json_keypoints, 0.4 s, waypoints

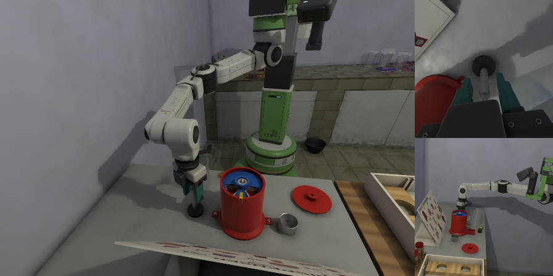R 973 -46 82, -1 0 -100, -23 -97 0, 44. Base. Camera 1300 225 536, -73 -45 -51, -48 87 -7
{"arm": {"points": [973.3, -46.3, 202.1, 979.7, -15.4, 82.1, 965.4, -77.4, 82.2]}, "base": [0.0, 0.0, 0.000]}

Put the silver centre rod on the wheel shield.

{"arm": {"points": [973.3, -46.5, 201.6, 975.5, -35.1, 81.6, 970.0, -58.1, 81.6]}, "base": [0.0, 0.2, 0.000]}
